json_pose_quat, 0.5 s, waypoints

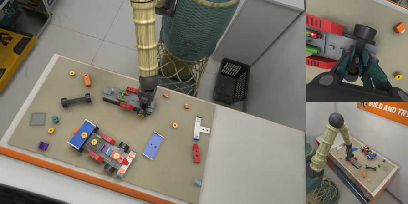R 567 -145 71, 0 1 -100, 2 100 1, 21. Base. Camera 1020 -96 1083, -42 -1 -91, -26 96 11
{"arm": {"position": [0.567, -0.145, 0.071], "rotation": [0.002, 0.012, 1.000, 0.003], "gripper": 0.021}, "base": [0.000, 0.000, 0.000]}

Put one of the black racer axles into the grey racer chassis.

{"arm": {"rotation": [0.003, 0.012, 1.000, 0.003], "gripper": 0.037}}
